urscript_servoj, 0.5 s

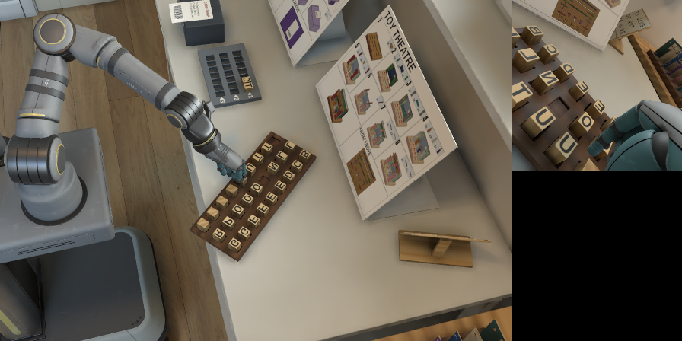R joints -75 64 -92 125 71 40 -5, 465 -55 54, 1 1 -100, 70 -71 0, 15, tips 12 20 104, 13 59 105, 6 37 62. Torso joints 404. Base. Camera 290 -796 1255, 16 52 -84, 97 -26 3
servoj([-1.3029, 1.1112, -1.5992, 2.1882, 1.2362, 0.6912, -0.0872])
rq_move(206)
set_thumb([0.012, 0.020, 0.104])
set_index([0.013, 0.059, 0.105])
set_middle([0.006, 0.037, 0.062])
set_torso([0.404])
set_base([0.000, 0.000, 0.0000])

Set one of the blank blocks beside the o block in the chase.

servoj([-1.2716, 1.1425, -1.5937, 2.2043, 1.2487, 0.6944, -0.0690])
set_index([0.013, 0.058, 0.105])
set_base([0.000, 0.000, -0.0002])
